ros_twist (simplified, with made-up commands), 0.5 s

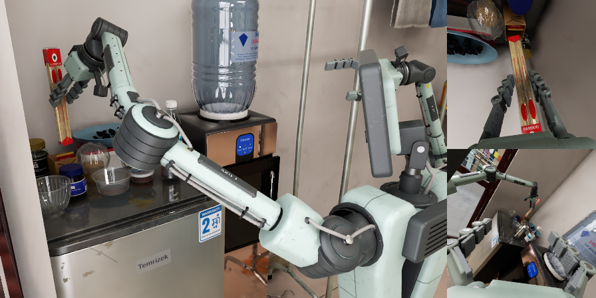R 362 -108 304, 35 93 -7, 86 -29 43, 116. L 732 476 255, 67 33 -66, -44 90 0, 33. Camera -274 661 467, 78 -52 -35, -55 -83 1

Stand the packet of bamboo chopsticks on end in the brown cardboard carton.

right_twist: {linear: {x: 0.000, y: 0.000, z: 0.000}, angular: {x: 0.00, y: 0.00, z: 0.00}}
right_gripper: {position: 0.116}
left_twist: {linear: {x: 0.040, y: 0.026, z: -0.033}, angular: {x: -0.01, y: -0.01, z: -0.44}}
left_gripper: {position: 0.028}
